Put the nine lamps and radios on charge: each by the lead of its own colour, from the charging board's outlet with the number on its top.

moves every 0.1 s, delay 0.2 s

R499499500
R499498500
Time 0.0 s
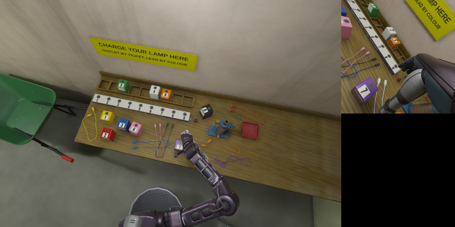C568 R514777317500600500483500599081t513490603i518589604m503590605r489590602l476588586e557727240

R499493500e501495500
R499487499e501487500
R499480499e501480500
R498475499e500477499
R498471500e500476499
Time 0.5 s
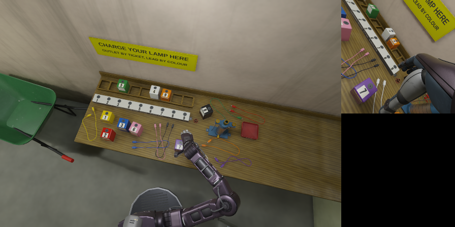C568 R514772317500600500483500599081t513490603i518589604m503590605r489590602l476588586e557722240

R499472500e500477499
R499475500e501478499
R499477499e501478499
R499477499e501478500
R499477499e501478500
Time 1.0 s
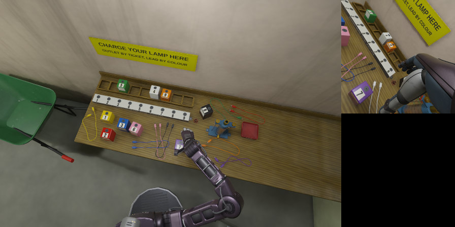C568 R514759317500600500483500599081t513490603i518589604m503590605r489590602l476588586e557710239

R499477500e501478500
R499477500e501478500
R499477500e501478500
R498476499e501477500
R498477499e501477500
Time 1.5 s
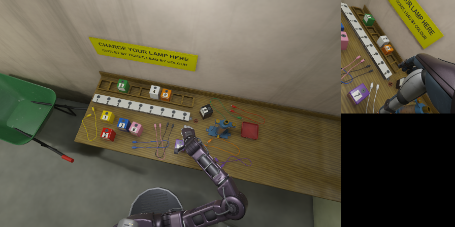C568 R514747317500600500483500599081t513490603i518589604m503590605r489590602l476588586e557699239

R499477499e501477500
R499478500e501477500
R499482500e501479500
R498490499e501488500
hold
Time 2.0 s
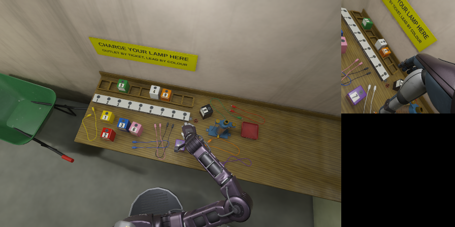C568 R514736317500600500483500599081t513490603i518589604m503590605r489590602l476588586e557687240

R499499500
hold
hold
hold
hold
Ri499500500m500490501r500495501l500499500
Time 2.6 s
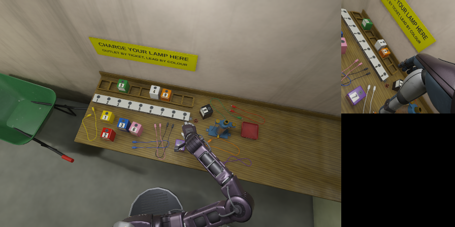C568 R514736317500600500483500599081t513490603i518589604m503590605r489590602l476588586e557686240

Ri497500500m500463490r500472498l501485506
Ri496500500m501450470r501448478l504459500
Ri496500500m502461461r502452460l506447479
Rm502482469r501473458l504462462
Rm501496486r501493476l502484465
Rm500498494l500500483
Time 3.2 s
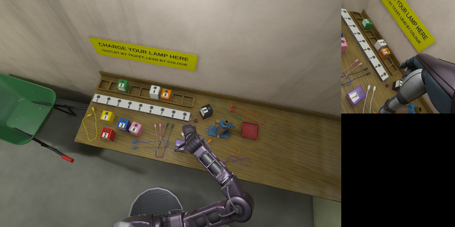C568 R514736317500600500483500599061t513490603i513588604m505538569r491534567l482534570e557686240

Rm500500496r500500498l500500494
Rm500500497r500500496l500500497 B502499500
B511494499
Rr500500498 B524488498
Rr500500499 B537481498
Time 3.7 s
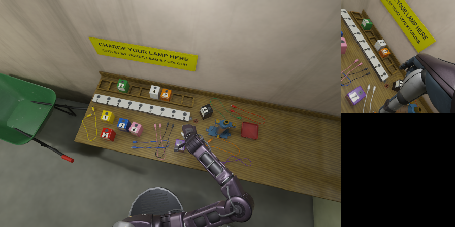C568 R514735318500600500483500599060t513489603i513588604m505537563r492534556l482533550e558686241

B546477497
B553473497
B555472496
B555472496
B550475496
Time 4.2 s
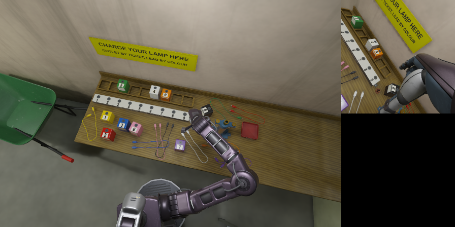C568 R524736344500600500484500599060t513489603i513588604m505537562r492534556l482532550e566686266

B541479497
B529485498
B516492499
hold
hold
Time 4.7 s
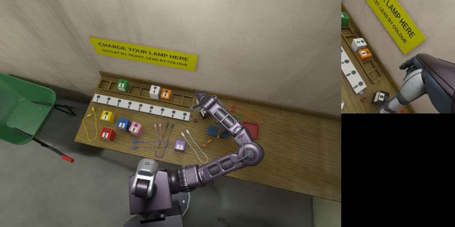C568 R532736365500600499485501599060t513489603i513588604m505537562r492534556l482532550e573686285

hold
hold
hold
hold
hold
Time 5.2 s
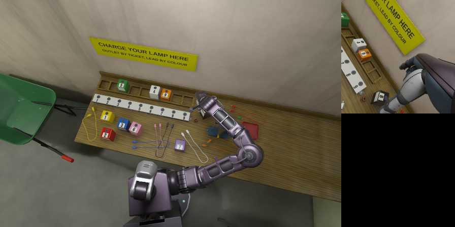C568 R532736363500600500485500599060t513489603i513588604m505537562r492534556l482532550e573686285

hold
R498496497504498500500t500505501i500495501
R498494497508495501500t500512501i500488501
R498491496512492502500t500513501i500488501
R498488495515490502500t500513500i500492499
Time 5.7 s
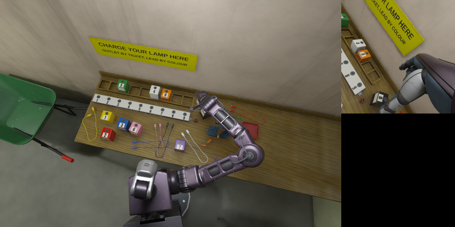C568 R531735363499600505482495598052t513494604i513582606m505537562r492534556l482532550e575688283

R497487495517489502500t500512500i500492499
R497486494518489503500t500513500i500490500
R497487495517489504500t500512500i500488500
R498487495517489505500t500504500i500496500
R497488496516489505500t501517496i502483496m500500498r500500498l501501498e513589514
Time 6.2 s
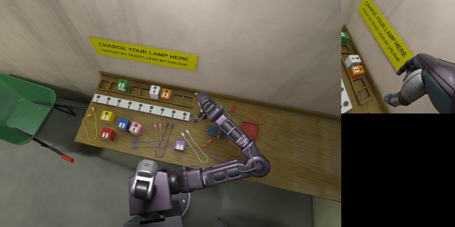C568 R531728361490594531467467588025t513514605i513565606m505537562r492534556l482532550e585704276

R495489496515489506500t500502500i500496500m500499500r500501500l501500500e501603529
R496490497514490506500i500498500m500500501r500500501e491588527
R495489496514489507500t501512497i501487497m500500499r500500499l500500499e486565518
R494489492514489507500t500498500i499502500m500501500r500499500l500500501
R493489489514488508500
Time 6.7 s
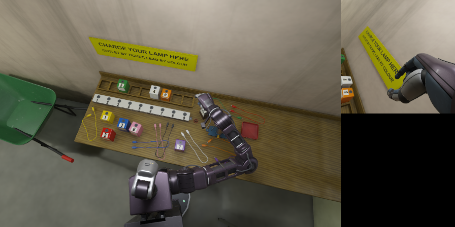C568 R529722360473581551457442569012t513522604i514556605m505536562r492534556l482533550e585744285

R487496482510485505500t499492502m500500501r500500501l500500501
R478507475505482500500
R477525477500481495500
R484541485498482491500
R491553493497482489500
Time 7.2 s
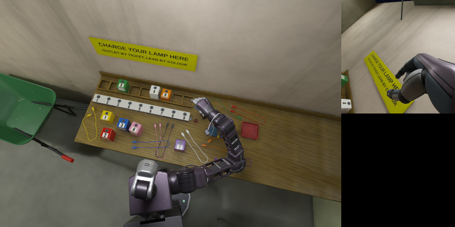C568 R522723351455572552445431547016t513519605i513559605m505537562r492534556l482533550e579760286

R495558496497482488500e495518486
R495559498498483487500e499511484
R496558498499483487500e504502484
R496557498500483487500e502501488
R496559498501483487500e505496490
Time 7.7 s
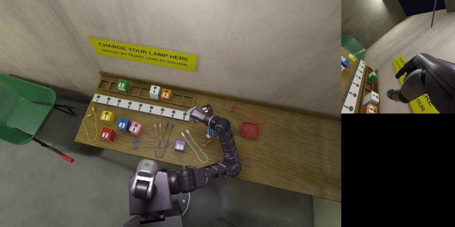C568 R519754348458583535419448526016t513519605i513559605m505537562r492534556l482533550e577768280

R496557498502484487500e502498495
R497558498503483487500e501499499
R497556499504483488500e500499502
R497556499504483488500e498502504
R497556498505483489500e498502506
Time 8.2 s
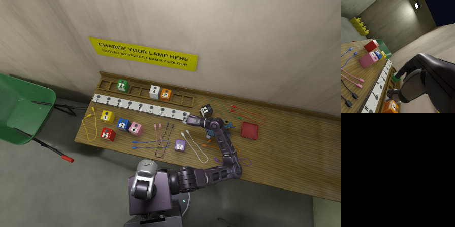C568 R518781347466589529407464502016t513519605i513559605m505537562r492534556l482533550e578768278

R497556498506483489500e495505507
R497556498507483489500e493508507
R497555498508483490500e492508509
R497556497508483491500e489512508
R497555498508483491500e486516507
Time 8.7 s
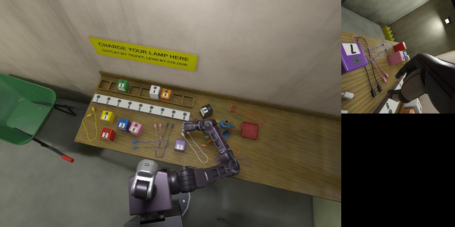C568 R517809346473592530406482471016t513519605i513559605m505537562r492534556l482533550e575771282

R497552497508484492500
R498546498508486493500
R499536498506490495500
R499527499504493497500
R499516499
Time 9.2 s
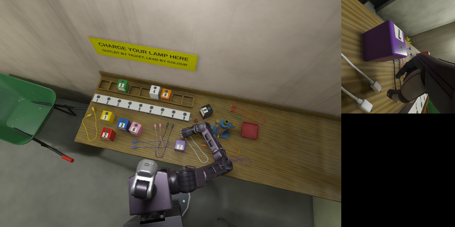C568 R517833345475590535415498447016t513519605i513559605m505537562r492534556l482533550e567779284

R499507499
hold
hold
hold
hold
hold
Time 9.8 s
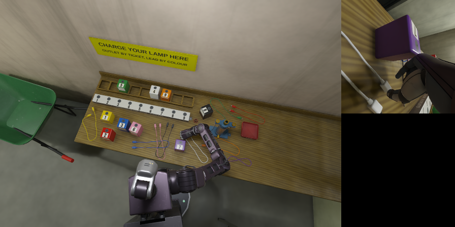C568 R517837345475590536417499445016t513519605i513559605m505537562r492534556l482533550e566780285

R498499500
hold
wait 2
R499505501
R499510502
R500514502
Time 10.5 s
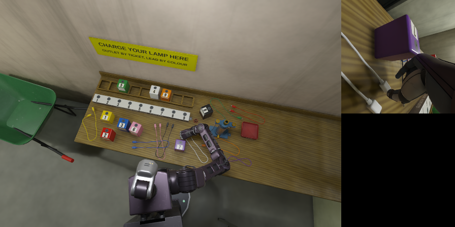C568 R517838345475590536417499445016t513519605i513559605m505537562r492534556l482533550e565781285

R500514502
R500511501
R499507500
hold
hold
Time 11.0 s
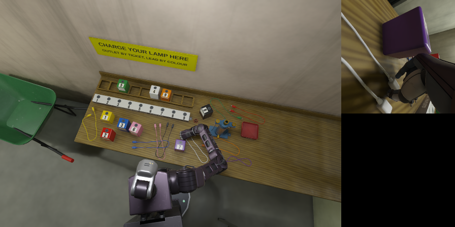C568 R517844346475590536417499444016t513519605i513559605m505537562r492534556l482533550e562783286

Rt500506500i500497501
hold
Ri500496500
Rt500505500i500493500
Rt500505500i500493500
Ri501494500
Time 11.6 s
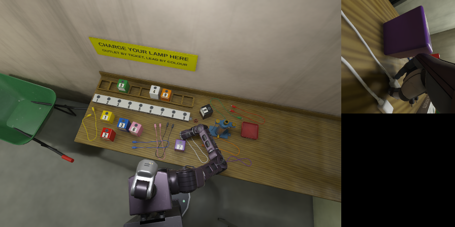C568 R517844346475590536417499445010t512524605i513556606m505537562r492534556l482533550e562783286

Rt500505500i501492500
Rt501502500i501495499
Rt501509497i502488496m500500499r500500499l500500499
Rt502517493i503482492m500500497r500500497l500500498
Rt502522491i504478490l501500498
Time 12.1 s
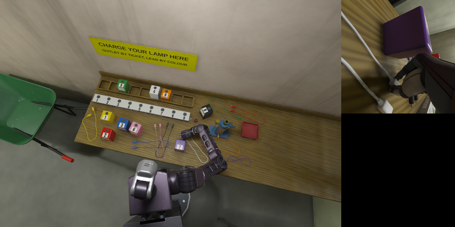C568 R517844346475590536417499445004t512528605i513551607m505537562r492534556l482533550e562783286

Rt502519493i503482493m500500497l501500498
Rt502516494i503484493m500500497r500500498l501501498
Rt502514495i503486495r500500498
Rt502510497i502490497m500500497r500500498l500500498
Rt501509497r500500498l500500498
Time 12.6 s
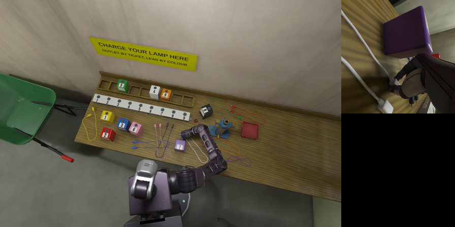C568 R517844346475590536417499445002t512529604i513550606m505537558r492534552l483533547e562783286

Rt501512496i501488495m500500498r500500498
R500495501501501500500t502515495i502485494m500500498r500500498l500500498
R501483505501503500500t502513495i502487495m500500498r500501498
R501467509501506500500t501510497i501490497m500500498l500501498
R499452509499508501500m500501498
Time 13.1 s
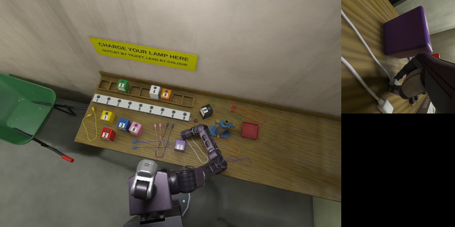C568 R517843347476590537416500445003t512528604i513550606m505537555r492533549l482533544e563782285

R496443507497509503500r500501499
R494440505495510504500t501511496i502489496l500501500e519475505
R493440504494510504500t501513495i502487495e520470507
R493440503493510505500t502515495i503485494r499501499e517471508
R493441503493510505500t502517494i503483493
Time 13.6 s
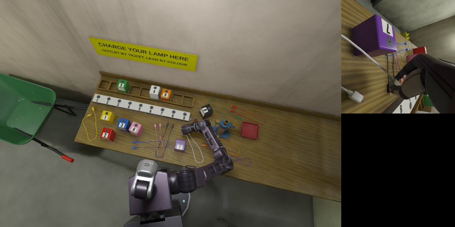C568 R516818350478591536409495458003t512528604i513550606m505538553r492535548l482535543e572771287

R493441502493511506500t502519493i503481492
R494441502493513506500t503521492i503480491
R497444502492515506500
R500450502492517506500t506519492i496480490
R503459502493518506500t509519492
